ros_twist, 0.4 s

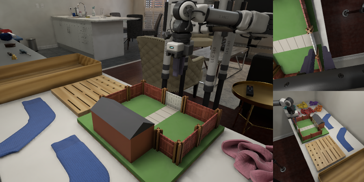R 542 165 171, 0 0 -100, -100 8 0, 20. Base. Camera 1141 483 406, -67 -60 -43, -67 74 0

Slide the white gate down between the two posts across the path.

twist: {linear: {x: -0.122, y: -0.049, z: 0.064}, angular: {x: 0.00, y: 0.00, z: 0.00}}
gripper: {position: 0.060}
cmd_vel: {linear: {x: 0.000, y: 0.000}, angular: {z: 0.000}}
